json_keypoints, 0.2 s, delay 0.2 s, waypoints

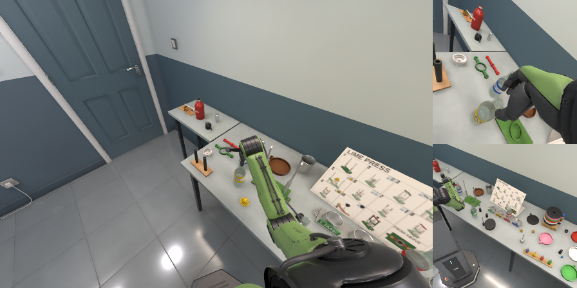R 542 -294 226, 0 0 -100, 86 -50 0, 45, tips 15 17 125, 24 77 125, 6 77 126, -10 40 66. Base. Camera 129 -25 783, 69 -22 -69, -30 -95 0
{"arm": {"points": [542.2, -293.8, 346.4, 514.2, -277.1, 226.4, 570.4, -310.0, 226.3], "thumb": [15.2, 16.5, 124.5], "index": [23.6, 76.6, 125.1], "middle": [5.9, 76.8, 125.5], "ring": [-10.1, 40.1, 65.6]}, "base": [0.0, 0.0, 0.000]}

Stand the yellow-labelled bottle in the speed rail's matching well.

{"arm": {"points": [543.3, -294.1, 319.7, 521.1, -281.0, 199.7, 565.4, -307.5, 199.7], "thumb": [15.3, 23.4, 124.5], "index": [23.6, 69.7, 125.1], "middle": [5.9, 68.8, 125.5], "ring": [-10.1, 40.8, 65.4]}}
